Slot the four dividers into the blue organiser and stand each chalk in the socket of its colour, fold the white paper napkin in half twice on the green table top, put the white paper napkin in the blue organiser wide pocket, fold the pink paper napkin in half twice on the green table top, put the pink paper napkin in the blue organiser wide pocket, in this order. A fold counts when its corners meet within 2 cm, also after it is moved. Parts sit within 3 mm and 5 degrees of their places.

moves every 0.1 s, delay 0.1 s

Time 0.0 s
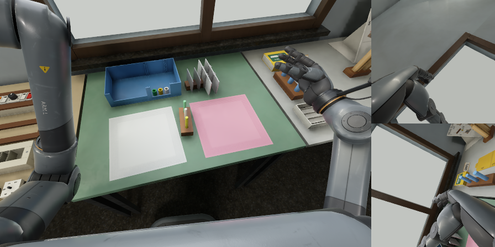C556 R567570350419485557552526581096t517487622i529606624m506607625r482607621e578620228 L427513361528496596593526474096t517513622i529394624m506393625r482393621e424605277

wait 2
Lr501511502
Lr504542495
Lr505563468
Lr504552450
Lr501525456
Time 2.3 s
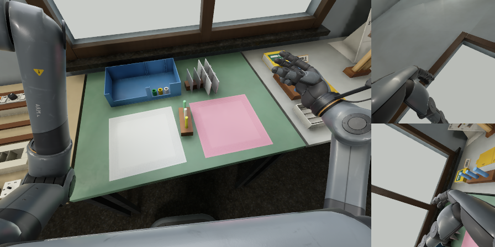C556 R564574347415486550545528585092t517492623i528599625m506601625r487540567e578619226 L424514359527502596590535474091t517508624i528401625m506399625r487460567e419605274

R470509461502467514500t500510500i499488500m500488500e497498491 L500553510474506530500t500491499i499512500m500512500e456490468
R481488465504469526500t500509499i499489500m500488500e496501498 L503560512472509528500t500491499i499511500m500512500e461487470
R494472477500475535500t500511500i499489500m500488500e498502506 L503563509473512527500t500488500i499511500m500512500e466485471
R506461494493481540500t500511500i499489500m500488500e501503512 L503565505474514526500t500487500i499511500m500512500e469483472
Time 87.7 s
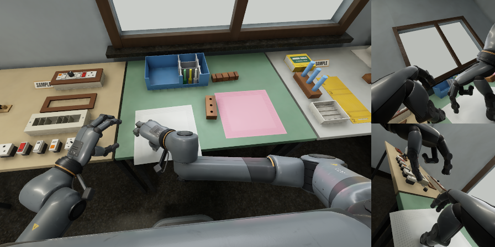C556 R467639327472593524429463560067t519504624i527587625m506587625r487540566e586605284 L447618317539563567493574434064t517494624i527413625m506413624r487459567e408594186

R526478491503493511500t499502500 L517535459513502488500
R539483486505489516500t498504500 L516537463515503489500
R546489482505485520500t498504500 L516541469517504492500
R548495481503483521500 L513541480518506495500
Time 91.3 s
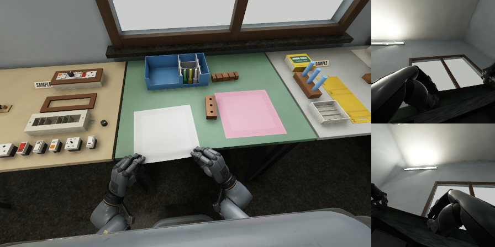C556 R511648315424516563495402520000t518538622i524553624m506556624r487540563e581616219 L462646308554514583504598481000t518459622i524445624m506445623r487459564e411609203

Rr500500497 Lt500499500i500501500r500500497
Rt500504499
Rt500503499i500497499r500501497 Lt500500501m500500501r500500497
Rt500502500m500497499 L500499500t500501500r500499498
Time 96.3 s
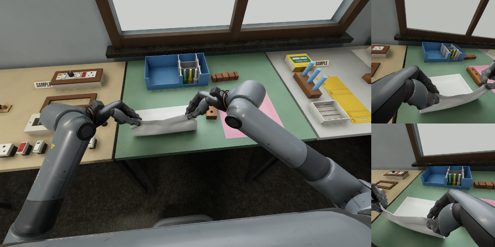C556 R506622345438574475486521597000t517536623i524551624m506551625r487541561e601604269 L459622336568573494514479403000t516462624i524448625m506450626r487459561e412615232

R497503524479500496500 L497503523479500498500
R497505524479500496500 L497505523479500498500
R496507524479500497500 L496507523479500497500
R496509524479500497500 L497509523479500497500
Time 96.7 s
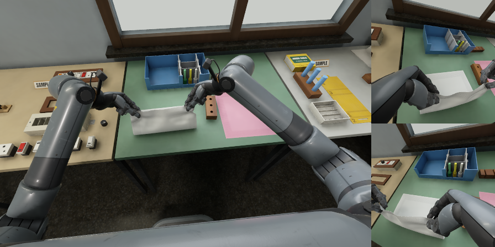C556 R505622354441565452488551585000t517536623i524551624m506551625r487541561e593599286 L457623345571565472512449415000t516462624i524448625m506450626r487459561e410611253

R496511524480500497500 L497511522480501497500
R497512522483501497500 L498512520483501498500
R498512519486501497500 L498512517485500498500t501492498
R499512516489500498500 L498511515488499499500
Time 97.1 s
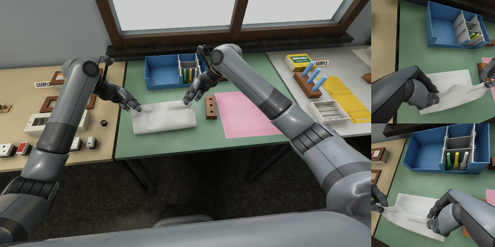C556 R503626364443550435490574566000t517536623i524551624m506551625r487541561e581593300 L456627354573550454509426433000t516462624i524448625m506450626r487459561e413605270

R498511513492500498500 L498510513492500499500
R499507508495500499500 L499506508496500500500
hold
hold
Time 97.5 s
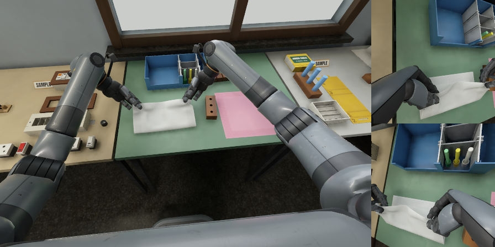C556 R503630369444542429492583555000t517536623i524551624m506551625r487541561e572589306 L455631359574542448508417444000t516461624i524448625m506450626r487459561e416600279

hold
hold
hold
L499501500
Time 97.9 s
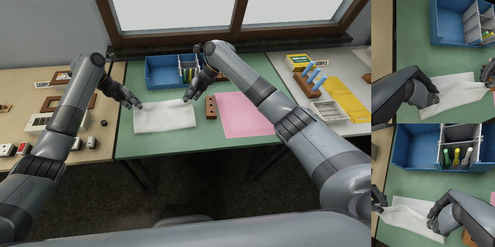C556 R503630369444542429492583556000t517536623i524551624m506551625r487541561e572589307 L455631359574543448508418444000t516461624i524448625m506450626r487459561e416600279

L499500500
hold
hold
hold
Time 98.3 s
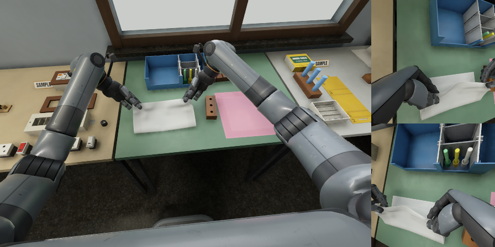C556 R503630369444542429492583556000t517536623i524551624m506551625r487541561e572589307 L455631359574543448508418444000t516461624i524448625m506450626r487459561e416600279

hold
R500500500t500499500i500501501m500502500 L500501500t501495499i500502499m500500499r500500501
R500501500t500488502i501515503m500516502r500499502 Lt500510501i501487502m500485501r500501503
R499501501t500475501i502526502m500528501r500499505 L500501501t500526500i503472501m500471500r500501505
R499501501t500472500i503529500m500530500r500499505 L500501501t501530500i503470500m500470500r500501505
R500501501i502518499m500522499 L500502501t500524498i502481498m500480498r500500503
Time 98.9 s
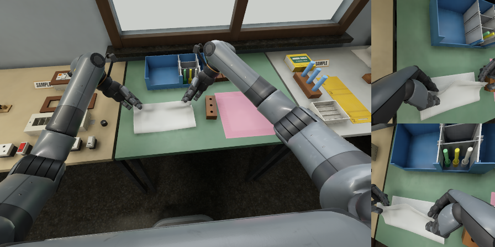C556 R503630369444542429492583556022t517526625i525564627m506565626r487540563e571589307 L455631360574543448508418444016t517470625i525436627m506437626r487460564e416600280

R500502500i501513498m500511499 Li501488498m500487499
L500501500m500493499
R500501500t500499500 L500501500
R500501501 L500501501t500501500
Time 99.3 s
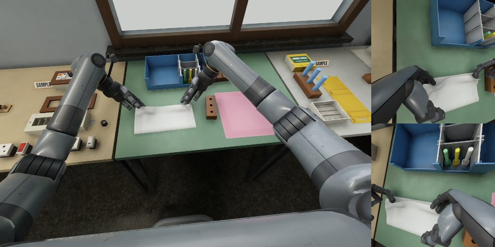C556 R503631370444542429492583556063t517507624i527586625m506586625r487540566e571589307 L455632360574543448508418444062t517493623i527414625m506414625r487460567e416599280

R501500503 L498500502
R510492512501500500500 L488492508
R520484520502498500500 L479484513501500502500
R521482515507491500500 L492481507506501509500
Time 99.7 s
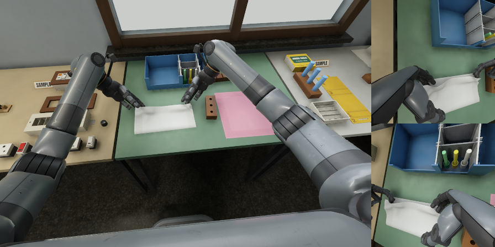C556 R504630372444543429492582556064t517506624i527587625m506587625r487540566e570587308 L453631361574543448508418444064t516494623i527413625m506413625r487460567e416598281

R517486502513483500500 L513482495511502516500
R514489492517479501500 L528484484514503520500
R511491487517478501500 L535487479515503521500
R509494486517479501500 L538495479515503521500
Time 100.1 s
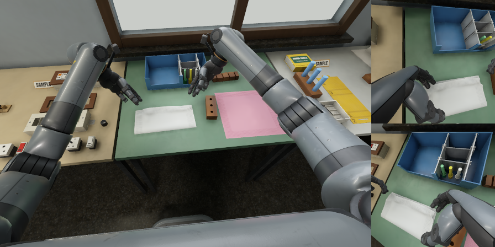C556 R513624374459554427478572566064t517506624i527587625m506587625r487540566e573583309 L455624361562563454522429433065t516494623i527413625m506413625r487460567e414598279

R508496486516479501500 L537502480514502521500
R508496486516479501500 L538509479514502521500
R508496485516479501500 L537515478514503520500
R508496485516479501500 L535518479513503519500
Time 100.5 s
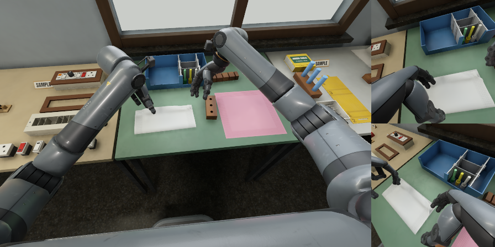C556 R518622368483574435453552571064t517506624i527587625m506587625r487540566e583586304 L472626351533590471539459418065t516494623i527413625m506413625r487460567e415603275

R508497485516479501500 L533520481512503518500
R508498485516479502500 L526521486510502515500
R509499484516479502500 L518523490507501510500
R509499484516479501500 L510521494504501505500
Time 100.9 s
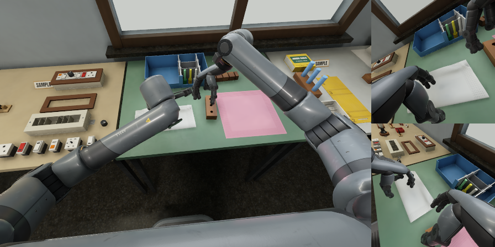C556 R521622363498586449433536565064t517506624i527587625m506587625r487540566e589587300 L483634345511598485543482412065t516494623i527413625m506413625r487460567e419605275

R509499484516479501500 L503517497
R509499485516479501500 L500513499
R508500485515480501500 L500509500500500500500
R508501487513483501500e518497485 L500506500
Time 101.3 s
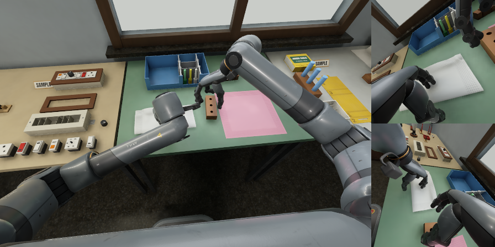C556 R526622357509596474414521547064t517506624i527587625m506587625r487540566e598588292 L485641344506599489543487411064t516494623i527413625m506413624r487460567e420606274

R507501489511485500500e516497486 L500507500
R506501492509488500500
R504501494506491501500
R502501498503495501500 L500506500498500500500m500499501
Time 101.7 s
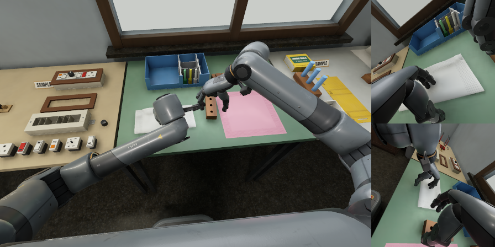C556 R529622353513599494405514529064t517506624i527587625m506587625r487540566e604588287 L485642344506599491544489411063t516494623i527414625m506414624r487460567e420606274

hold
Lm500498501
Li500498500
hold
Li500497500m500497501
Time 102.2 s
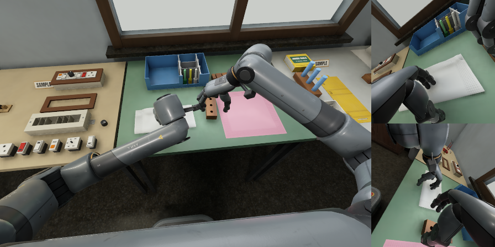C556 R529622352512599497404512525064t517506624i527587625m506587625r487540566e606588285 L485642344505599491544490411063t516494623i527414625m506414624r487460567e420606274

hold
R500501502
Li500497500m500497501
hold
Li500496500m500496501
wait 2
L500505500
L498505498498505499500m500496501e493497499
L496505496498513499500e484494496
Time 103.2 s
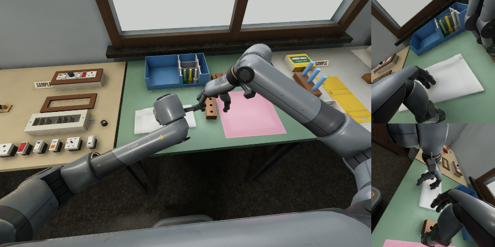C556 R529622352512599497404512525064t517506624i527587625m506587625r487540566e605588286 L485642344505599491544489411064t516494623i527413625m506413624r487460567e421606275

L494505493498519499500e477492493
L492505491498523499500
L491505490498525500500
L490505490498526500500i500502499
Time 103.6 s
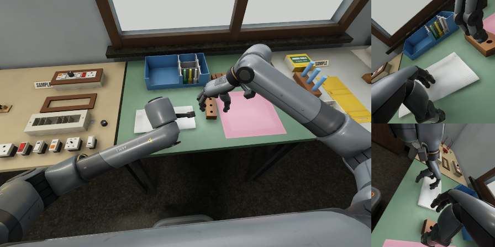C556 R529622352512599497404512525064t517506624i527587625m506587625r487540566e605588285 L483642341503599490521490403067t516494623i528409625m506410624r487460567e412603272

L490505490498525500500m500501501
L490505491498525500500i500503500m500503501
L491505492497525500500m500505501
L491504493497526500500m500506501
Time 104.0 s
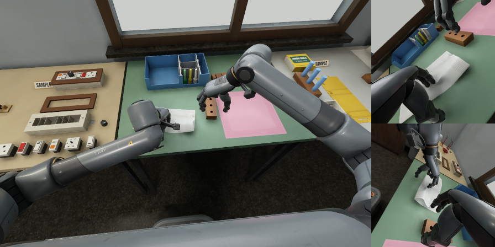C556 R529622352512599497404512525064t517506624i527587625m506587625r487540566e605588285 L480642338498600490484490402068t516494623i527412624m506408625r487460567e401598268

L491505494497525499500m500506501
L491505495498525500500m500505501
L491505495498526500500m500505501e484478502
L491504495498526500500
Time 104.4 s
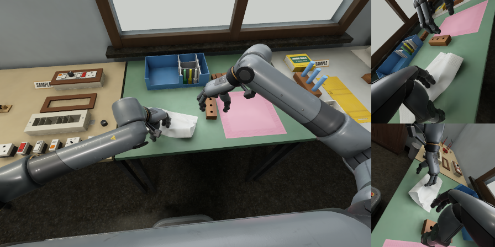C556 R529622352512599497404512525064t517506624i527587625m506587625r487540566e605588285 L476642336494599491449490414065t516494623i527413624m506412625r487460567e394591266

L492504496498525500500
L493504497498525501500m500502500
L493504498498525501500i500501500
L494504498498525501500
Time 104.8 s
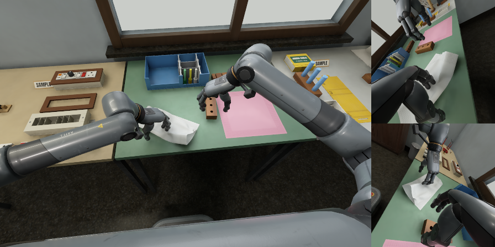C556 R529622352512599497404512525064t517506624i527587625m506587625r487540566e605588285 L473642335492599494422490439063t516494623i527413624m506415625r487460567e389582268

L495504499498523501500m500499500
L496504499499519501500
L497498498499513500500i500501501m500498501
L497486496499505499500m500497501
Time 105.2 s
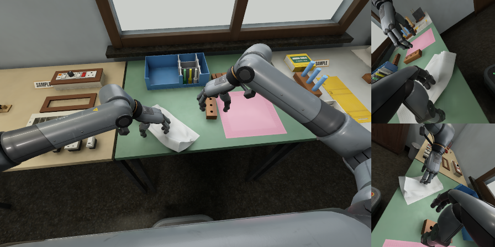C556 R529622352512599497404512525064t517506624i527587625m506587625r487540566e605588285 L472642335490599497406490467063t516494623i527413624m506416624r487460567e389577271

L498477492502497494500
L498475485506488487500m500499499
L497482479509482482500i500499499
L497488476511479480500
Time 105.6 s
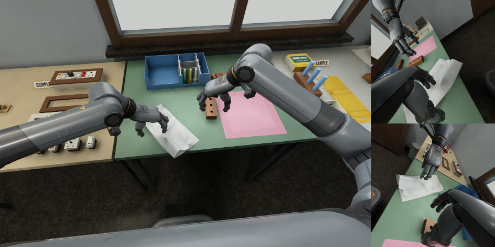C556 R529622352512599497404512525064t517506624i527587625m506587625r487540566e605588285 L471635331499600500407499464064t516494623i527414625m506413625r487460567e383573264

L498492476511480481500e487506439
L499494477511481482500e495514438
L500495478511482482500e506527434
L501497477511482482500e520540426
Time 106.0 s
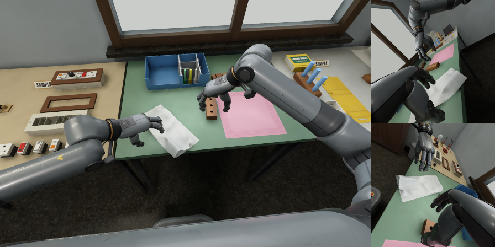C556 R529622352512599497404512525064t517506624i527587625m506587625r487540566e606588285 L471630323524595520426531441064t516494623i527413624m506413624r487460567e378576239

L500499477512482483500e536545418
R490501499497499500500 L499503476513483483500e556545410
R477504498493498501500 L498506476513483482500
R465507497489496502500 L498509476514484482500
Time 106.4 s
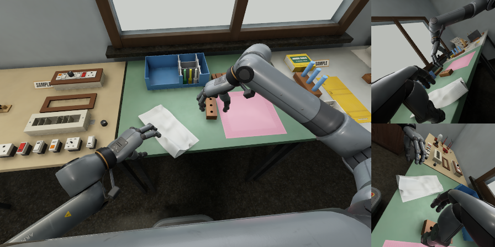C556 R528622352512599495404513525064t517506624i527587625m506587625r487540566e604588286 L472628314539581543454558433064t517494623i527413624m506413624r487460567e392593206

R458509497486495503500 L499511476514486482500
R453509497484495503500 L499513476514488481500
R452509497484495503500 L500513476514490481500
R453509497485496503500 L501517479515493483500
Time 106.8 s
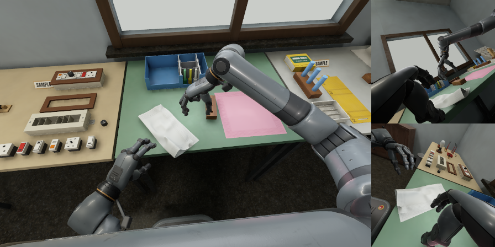C556 R510626350509597476402513516064t517506624i527587625m506587625r487540566e590590297 L472631305547558567486580441064t517494623i527413624m506413624r487460567e423598179

R455509496486496503500 L503521482518496486500
R460508497488496502500 L505525489519500492500
R466507498490496502500 L505527497518504498500
R473506498491497502500 L505524502516506501500
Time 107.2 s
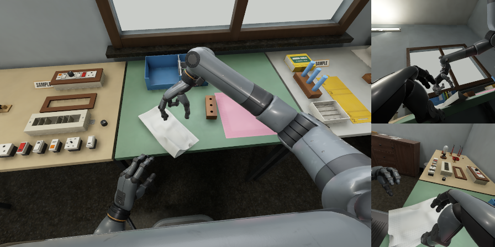C556 R491629348508590457401512507064t517506624i527587625m506587625r487540566e572591305 L473638298551529581507593463064t517494623i527413624m506413624r487460567e434602180

R479505498493498502500 L504519503513506501500
R488503498 L502511501507504501500
R496500499 L501504500
hold
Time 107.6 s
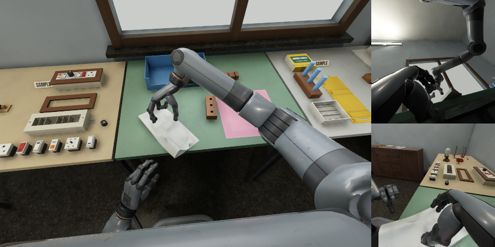C556 R482631346508585448401510502064t517506624i527587625m506587625r487540566e562590307 L475646298556514581504598480064t517494623i527413624m506413624r487460567e431610191

hold
hold
hold
R500500500499500500500
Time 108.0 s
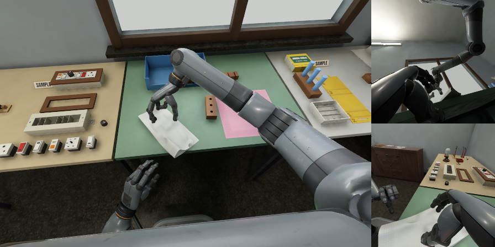C556 R482631346508585448401510502064t517506624i527587625m506587625r487540566e562590307 L475646299557514581503598480064t517494623i527413624m506413624r487460567e431610191

hold
R500500500500500500500 L501500500
hold
hold
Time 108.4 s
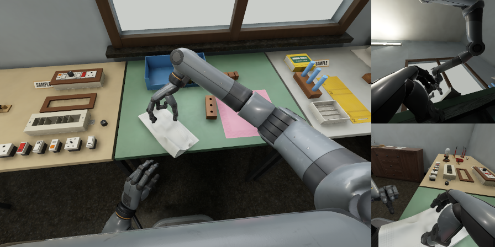C556 R482631346507585448401510502064t517506624i527587625m506587625r487540566e562590308 L475646299557515581503598480064t517494623i527413624m506413624r487460567e431610191

hold
R504499495504495500500
R509499489509490501500
R513499483513486501500
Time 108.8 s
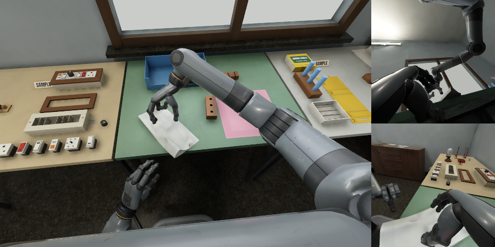C556 R483631345510587452401510498064t517506624i527587625m506587625r487540566e563590307 L476646299557515581503598480064t517494623i527413624m506413624r487460567e431610191

R514498480515483501500
R515498479516482501500
R515498479516482501500
R515498479515482501500
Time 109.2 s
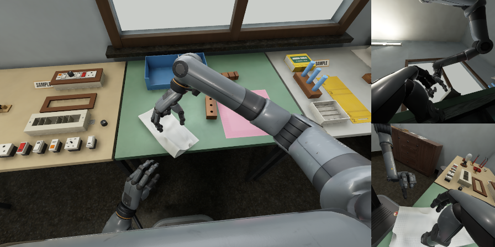C556 R490631338517596476404511476064t517506624i527587625m506587625r487540566e572592304 L475646299557514581503598480064t517494623i527413624m506413624r487460567e431610191

R515499480514483501500
R513499483513485501500
R511500485511487501500
R509500488508490500500
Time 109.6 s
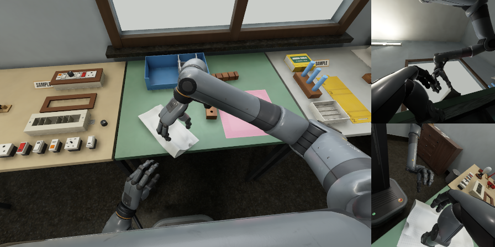C556 R496630331518598501412517456064t517506624i527587625m506587625r487540566e581593300 L475646299557514581503598480064t517494623i527413624m506413624r487460567e431610191

R507501492506493500500
R504504496503496500500
R502508499
R501509501
